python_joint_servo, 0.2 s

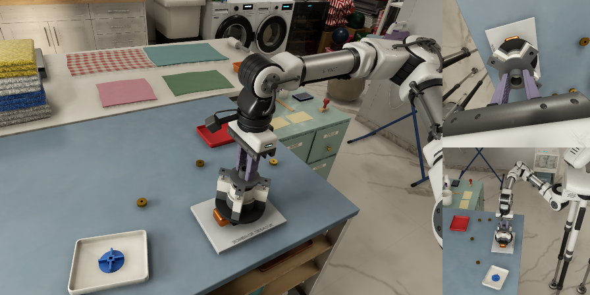R joints 37 108 -82 123 -71 87 -6, 585 182 161, 0 0 -100, 100 5 0, 27. Torso joints 678. Base. Camera 189 476 582, 70 -40 -60, -45 -89 7
arm.servo_j([0.641, 1.877, -1.427, 2.150, -1.235, 1.519, -0.099])
arm.gripper.move(0.027)
torso.move(0.678)
base.move(0.000, 0.000, 0.000)

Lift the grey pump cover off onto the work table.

arm.servo_j([0.589, 1.893, -1.422, 2.048, -1.214, 1.551, -0.142])
arm.gripper.move(0.000)
